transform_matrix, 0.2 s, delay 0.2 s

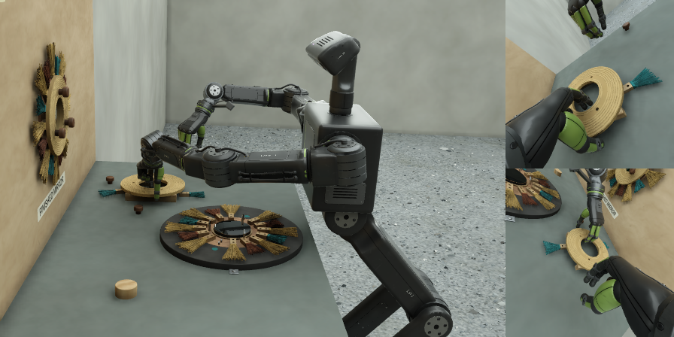R 431 -433 941, 0 1 -100, 70 71 1, 20, tips 14 29 124, 23 64 125, 6 64 125, -10 40 66, -21 39 59. L 540 -210 877, 0 -6 -100, -20 98 -6, 68, tips 14 -5 124, 24 -88 125, 6 -88 125, -10 -41 66, -21 -39 59. Base. Camera 382 1677 1580, -7 -95 -31, -100 6 6
right matrix: -0.712 0.702 0.000 0.431 0.702 0.712 0.009 -0.433 0.007 0.007 -1.000 0.941; gripper: 0.020; thumb: 0.014 0.029 0.124; index: 0.023 0.064 0.125; middle: 0.006 0.064 0.125; ring: -0.010 0.040 0.066; little: -0.021 0.039 0.059
left matrix: -0.981 -0.196 0.003 0.540 -0.195 0.979 -0.064 -0.210 0.009 -0.064 -0.998 0.877; gripper: 0.068; thumb: 0.014 -0.005 0.124; index: 0.024 -0.088 0.125; middle: 0.006 -0.088 0.125; ring: -0.010 -0.041 0.066; little: -0.021 -0.039 0.059
base: 0.000 0.000 0.000

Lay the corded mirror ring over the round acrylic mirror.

right matrix: -0.712 0.702 0.000 0.431 0.702 0.712 0.010 -0.433 0.007 0.007 -1.000 0.941; thumb: 0.015 0.030 0.124; index: 0.023 0.065 0.125; ring: -0.010 0.040 0.065
left matrix: -0.981 -0.195 0.004 0.540 -0.195 0.979 -0.064 -0.210 0.009 -0.064 -0.998 0.877; gripper: 0.037; thumb: 0.015 -0.020 0.124; index: 0.024 -0.073 0.125; middle: 0.006 -0.073 0.125
